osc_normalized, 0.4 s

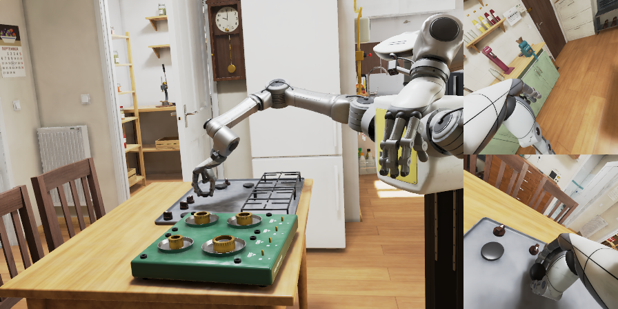R 653 -469 71, 0 0 -100, 71 -71 0, 31, tips 15 26 134, 26 74 135, 7 74 135, -11 46 60. L 472 569 353, 0 0 -100, -85 -53 0, 104, tips 9 10 133, 25 -112 135, 6 -113 135, -11 -113 131. Base. Camera 960 1299 539, -23 -96 -18, -97 25 -8

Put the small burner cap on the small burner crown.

[0.194, 0.523, 0.203, 0.001, -0.003, 0.180, 0.67, -0.006, 0.000, 0.000, 0.000, 0.000, 0.000, 0.000, 0.000, 0.000, 0.000, 0.000, 0.000, 0.002, 0.003, -0.002, 0.000, 0.000, 0.000, -1.00, 0.000, 0.000, 0.000, 0.000, 0.000, 0.000, 0.000, 0.000, 0.000, 0.000, 0.000, 0.000, 0.000, 0.000, 0.000]
